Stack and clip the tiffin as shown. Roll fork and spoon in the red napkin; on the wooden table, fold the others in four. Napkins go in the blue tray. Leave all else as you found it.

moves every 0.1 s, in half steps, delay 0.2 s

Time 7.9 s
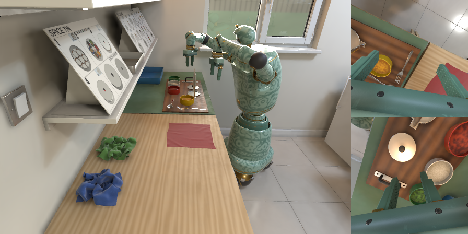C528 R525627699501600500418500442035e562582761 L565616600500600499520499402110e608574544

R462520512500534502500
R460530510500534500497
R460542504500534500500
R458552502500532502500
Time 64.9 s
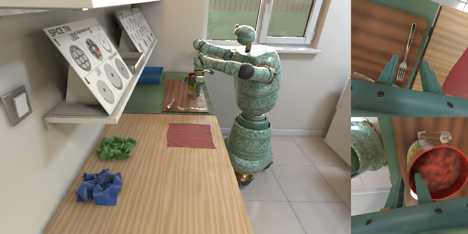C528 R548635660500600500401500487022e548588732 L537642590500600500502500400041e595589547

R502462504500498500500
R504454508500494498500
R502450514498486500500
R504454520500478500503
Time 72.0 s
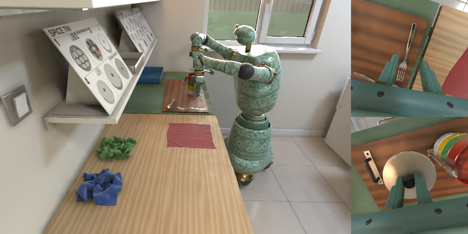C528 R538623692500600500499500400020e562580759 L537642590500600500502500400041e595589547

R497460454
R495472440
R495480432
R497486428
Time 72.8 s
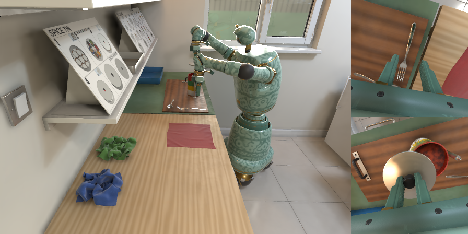C528 R536612668500600501499501400020e557571735 L537642590500600500502500400041e595589547

R500516460
R500524478
R500528490
R502528498
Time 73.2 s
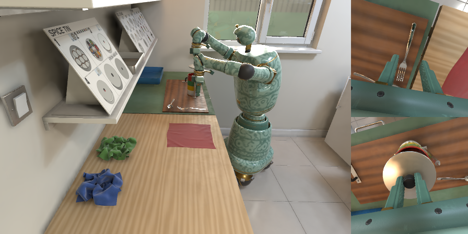C528 R536617658500600501499501400020e554572727 L537642590500600500502500400041e595589547

R502524500
R500516500
R500512502
hold
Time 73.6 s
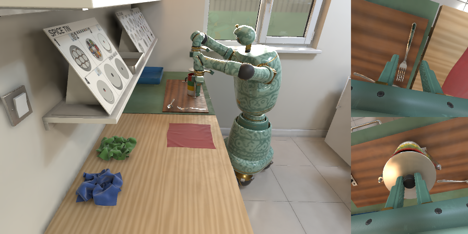C528 R536621658500600500499500400020e553575728 L537642590500600500502500400041e595589547

hold
R502498500
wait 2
R502502500
R502506500
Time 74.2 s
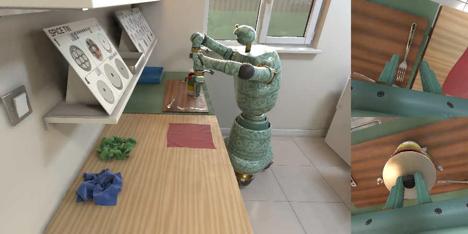C528 R536622658500600500499500400020e553576728 L537642590500600500502500400041e595589547

R500512502
R500516502
R502514502
R502510500
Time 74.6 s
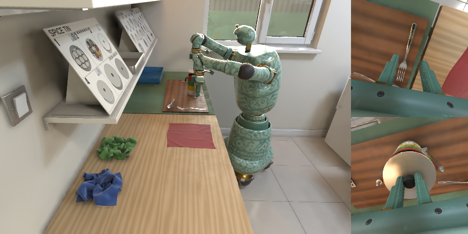C528 R536625658500600500499500400020e552577728 L537642590500600500502500400041e595589547

R502504500
hold
hold
hold
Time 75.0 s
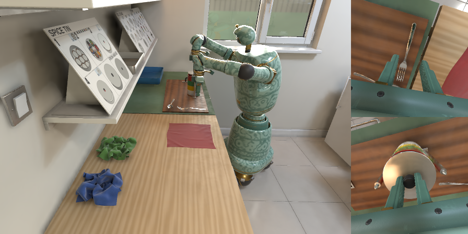C528 R536626658500600500499500400020e552578729 L537642590500600500502500400041e595589547

R502500500
hold
R500502500
R500504500
R502504500
R502504502
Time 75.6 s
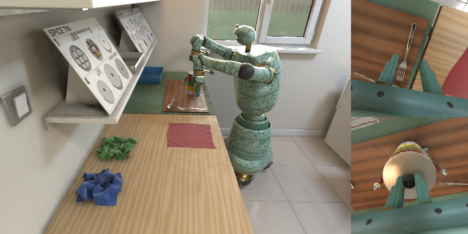C528 R536627658500600500499500400020e551579728 L537642590500600500502500400041e595589547

R502504502
R502504500
R502504500
R502504500
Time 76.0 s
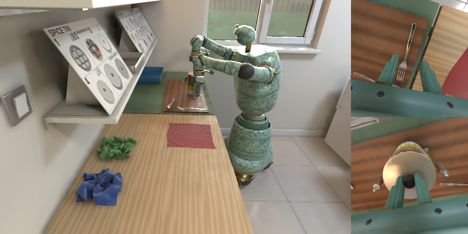C528 R536628658500600500499500400020e551579729 L537642590500600500502500400041e595589547

R500504502
R500502500
R502502500
R502504500
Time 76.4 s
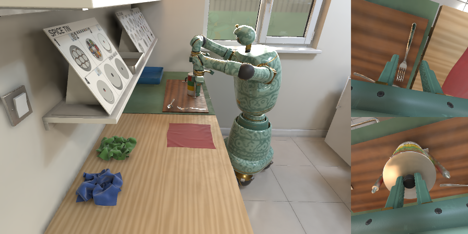C528 R536629659500600500499500400020e551580729 L537642590500600500502500400041e595589547

R502504500
R500504500
R500504500
R500508502
hold
R500498500
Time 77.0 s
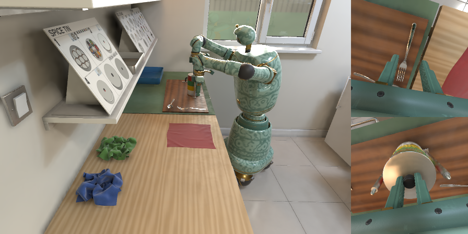C528 R536630658500600500499500400020e551580729 L538642590500600500502500400041e595589547

hold
hold
hold
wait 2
R502500502500500500516
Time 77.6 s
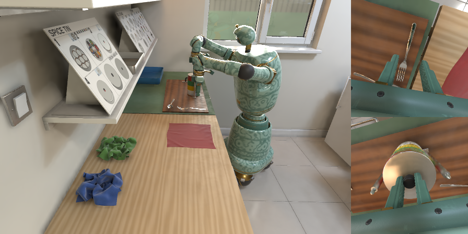C528 R536630658500600500499500400020e551580729 L537642590500600500502500400041e595589547

R502498502
R502498500
hold
hold
hold
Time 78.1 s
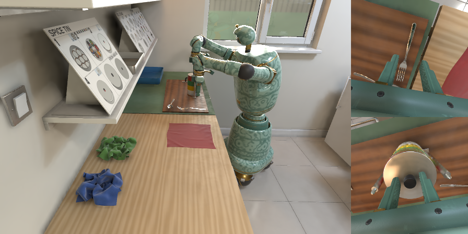C528 R536630658500600500499500400036e551580729 L537642590500600500502500400041e595589547

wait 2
R502488500
R502476502
R502458504
R502448510498500500500
R502446526
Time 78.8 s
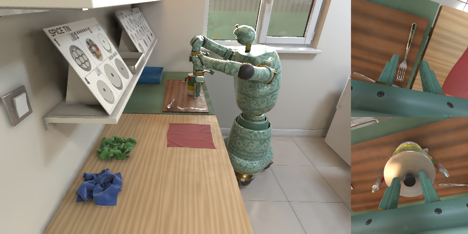C528 R536625659500600500499500400036e552578729 L537642590500600500502500400041e595589547

R503454544
R501470564
R501484580
R501492588
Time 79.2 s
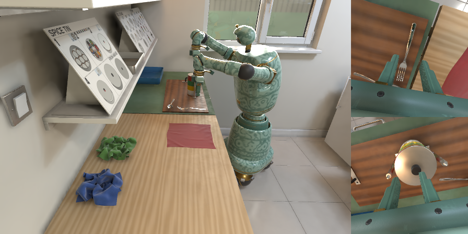C528 R536616667500600499499499400036e556573736 L537642590500600500502500400041e595589547

R501496592
R501500592
R501504592
R499512592
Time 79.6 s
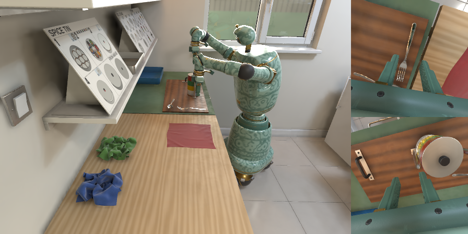C528 R535615686500600499499499400036e561574753 L537642590500600500502500400041e595589547

R499522588
R499534584
R499542582
R499546582
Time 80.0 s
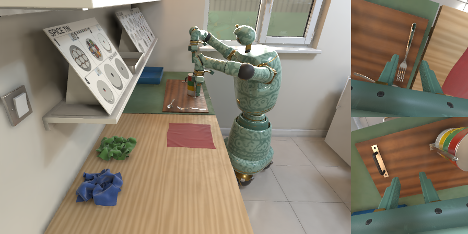C528 R535619703500600499499499400036e568579768 L537642590500600500502500400041e595589547

R499546580
R501550574
R501554566
R501564552
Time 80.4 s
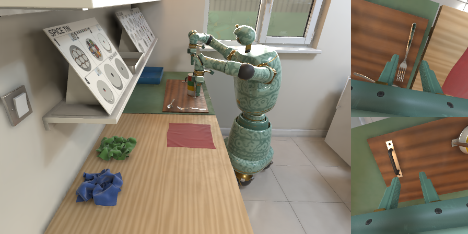C528 R534630721500600499499499400036e576588779 L537642590500600500502500400041e595589547

R498570536
R500570520
R500562508
R502548502
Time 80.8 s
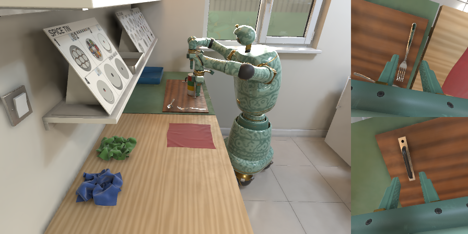C528 R534643729500600500499500400036e580596785 L537642590500600500502500400041e595589547

R500532500
R500514498
hold
R502498500
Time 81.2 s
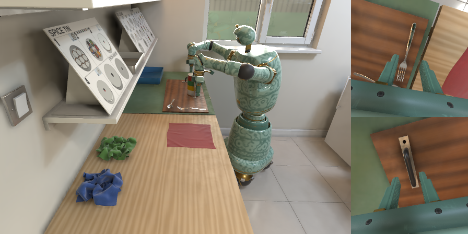C528 R534652730500600500499500400036e580599785 L537642590500600500502500400041e595589547

hold
R502500500
R502506500
R500512500500500502495
R500522500
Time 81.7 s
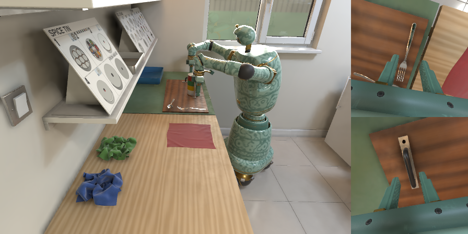C528 R534653730500600500499500400036e580599786 L537642590500600500502500400041e595589547

R500532500500500500500
R500538500500500500497
R500540500500500500496
R502538502
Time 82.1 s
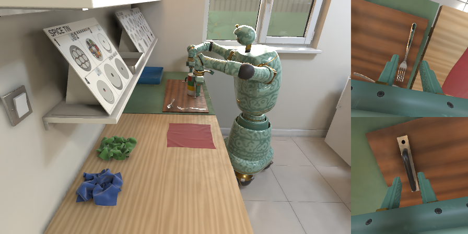C528 R534658730500600500499500400028e580601786 L537642590500600500502500400041e595589547

R502534502
R500526500
R500520500
R500514500
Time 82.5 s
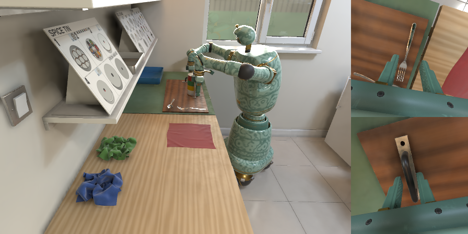C528 R534666730500600500499500400027e580603786 L537642590500600500502500400041e595589547

R502510500
hold
hold
hold
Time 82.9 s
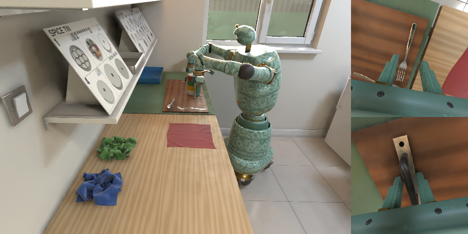C528 R534669730500600500500500400027e580604786 L537642590500600500502500400041e595589547

R500498500500500500473
hold
hold
hold
hold
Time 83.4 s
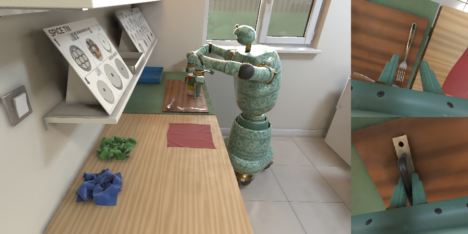C528 R534669730500600500500500400011e579604786 L537642590500600500502500400041e595589547

hold
R502492500
R502484500
R502472500
R502460500
R502448498
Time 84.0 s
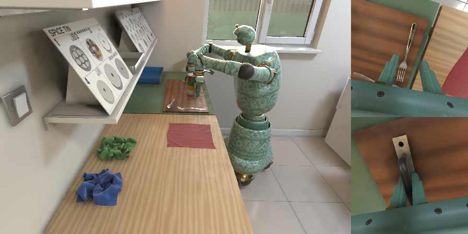C528 R534665730500600500500500400011e580603786 L537642590500600500502500400041e595589547

R502442498500504500500
R502438494500510500500
R502438488500518500500e494472492
R502438484500524500500
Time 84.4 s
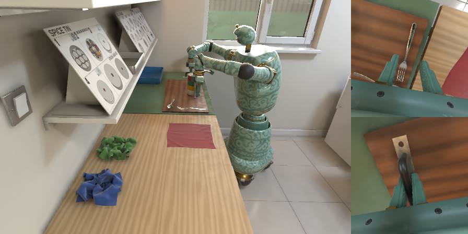C528 R534653729500600500494500400011e580600786 L537642590500600500502500400041e595589547

R504438480500530500500
R504438478500534498500
R502436478500534498500
R502436478500534500500
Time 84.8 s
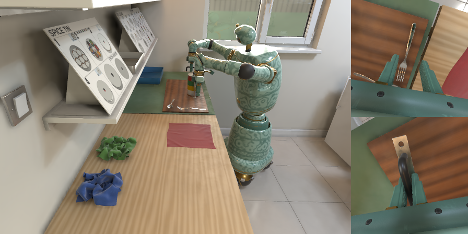C528 R534641725500600500475500403011e578594783 L537642590500600500502500400041e595589547

R504438478500534500500
R504438476500536500500
R504440474500536500500
R504448468500534500500
